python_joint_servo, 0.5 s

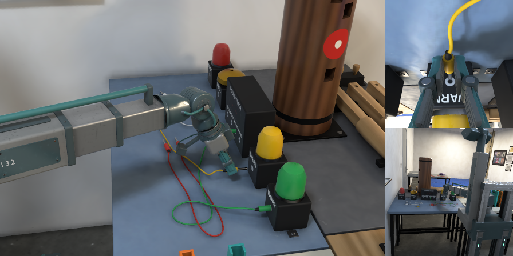R joints -22 87 90 90 -10 -64 26, 737 244 54, 42 0 -91, 1 100 0, 13. Torso joints 606. Base. Camera 470 -678 792, 15 83 -54, 99 -17 1
arm.servo_j([-0.392, 1.515, 0.090, 0.090, -0.182, -1.115, 0.447])
arm.gripper.move(0.013)
torso.move(0.606)
base.move(0.000, 0.000, 0.000)

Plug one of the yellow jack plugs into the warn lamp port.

arm.servo_j([-0.373, 1.516, 0.106, 0.106, -0.180, -1.108, 0.428])
arm.gripper.move(0.000)
